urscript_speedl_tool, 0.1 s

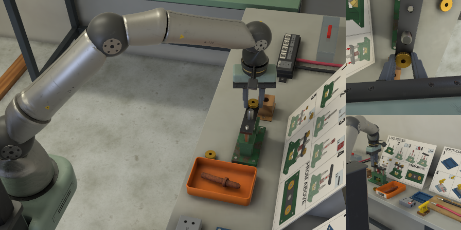R 144 998 1042, 0 100 0, -100 0 8, 29. Base. Camera 1132, -5 70 71, 100 8 0

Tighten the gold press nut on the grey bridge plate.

speedl(in_tool([0.000, 0.000, 0.000, 0.00, -0.02, 2.09]), a=5)
rq_move(255)
set_base([0.000, 0.000, 0.00])
